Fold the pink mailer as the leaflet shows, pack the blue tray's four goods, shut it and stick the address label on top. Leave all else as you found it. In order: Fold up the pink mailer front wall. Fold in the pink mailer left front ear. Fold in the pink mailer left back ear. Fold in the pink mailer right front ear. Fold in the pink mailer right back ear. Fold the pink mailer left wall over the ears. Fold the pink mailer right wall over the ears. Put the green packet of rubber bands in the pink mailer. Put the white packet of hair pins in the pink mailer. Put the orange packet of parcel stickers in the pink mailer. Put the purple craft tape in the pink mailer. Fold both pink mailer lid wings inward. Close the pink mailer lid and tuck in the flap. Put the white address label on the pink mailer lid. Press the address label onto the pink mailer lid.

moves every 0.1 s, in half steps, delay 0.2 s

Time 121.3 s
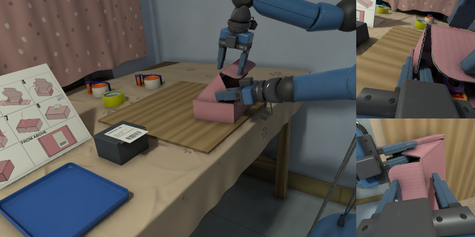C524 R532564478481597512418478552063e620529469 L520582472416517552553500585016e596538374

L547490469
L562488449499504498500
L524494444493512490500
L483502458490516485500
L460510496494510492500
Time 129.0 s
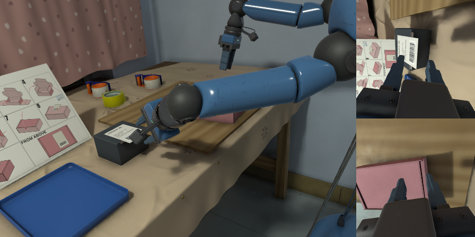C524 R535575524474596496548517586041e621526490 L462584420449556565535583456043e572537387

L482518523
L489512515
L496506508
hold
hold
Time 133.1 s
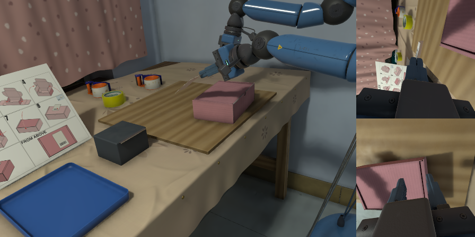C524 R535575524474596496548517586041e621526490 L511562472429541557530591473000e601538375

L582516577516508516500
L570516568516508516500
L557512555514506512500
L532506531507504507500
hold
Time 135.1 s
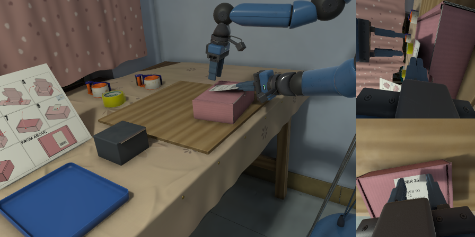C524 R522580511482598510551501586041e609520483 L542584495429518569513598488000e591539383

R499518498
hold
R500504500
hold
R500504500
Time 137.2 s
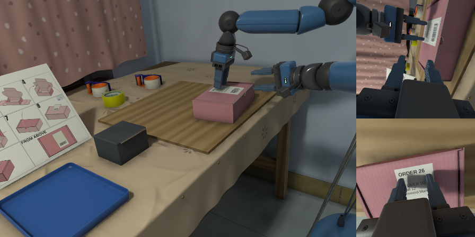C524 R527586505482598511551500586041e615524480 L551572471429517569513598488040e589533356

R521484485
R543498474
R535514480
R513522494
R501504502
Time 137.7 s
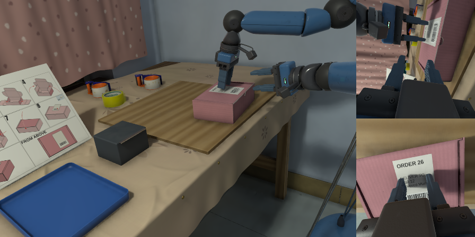C524 R531585502483598511551500586041e620528478 L550572471429517569513598488040e589533356

R502482499
R522484487
R543498474
R534514478
R514524492
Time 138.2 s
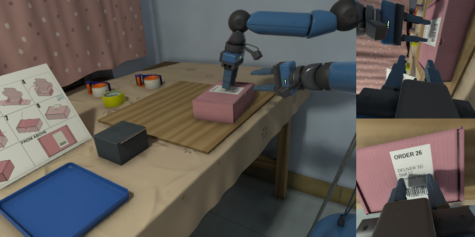C524 R535585500483598511551500586041e624530477 L550572472429518569513598488040e589533356

R503518500
R497508502
hold
L498500501
R498506501
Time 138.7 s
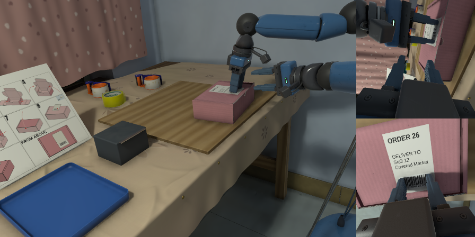C524 R540588497483598511551500586041e628532475 L551572471429517569513598488040e589533356

hold
hold
L498500501
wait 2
R504466517500500503500 L498500501
R510430535497498507500
R521428557495498513500
R533444577493496515500
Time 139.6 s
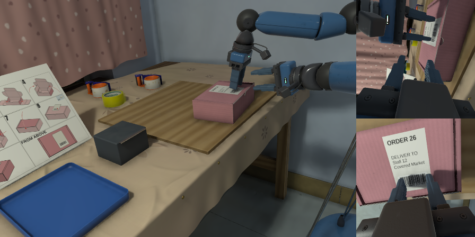C524 R540583500481598510551501586041e629532476 L550572471429517569513598488040e589533356

R537452587493496515500
R537456589493496517500
R534458589493496517500
R531460581493496515500
R518474549497498510500
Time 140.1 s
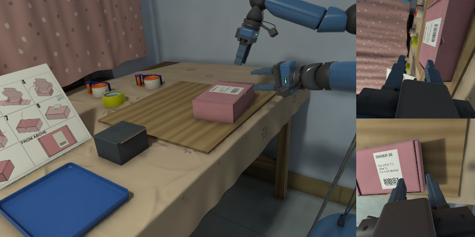C524 R549568522466594502546515587041e636534482 L550572472429517569513598488040e589533356

hold
hold
R500500497
hold
hold
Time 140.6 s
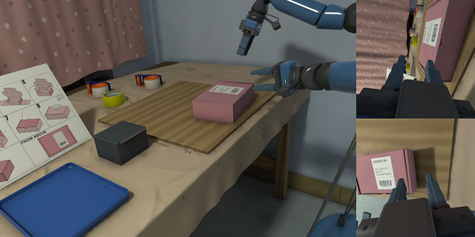C524 R552563530461592500544519588041e637534486 L550572472429517569513598488040e589533356

hold
hold
hold
hold
hold
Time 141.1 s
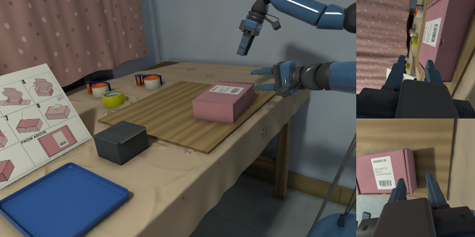C524 R552563530461592500544519588041e638534486 L550572472429517569513598488040e589533356

hold
hold
hold
hold
hold
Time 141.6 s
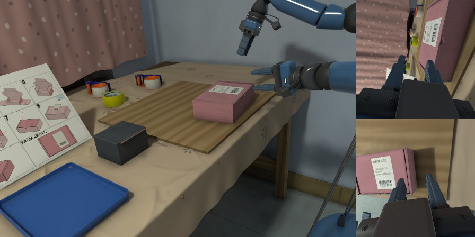C524 R552563530461592500544519588041e637534486 L550572472429517569513598488040e589533356

done
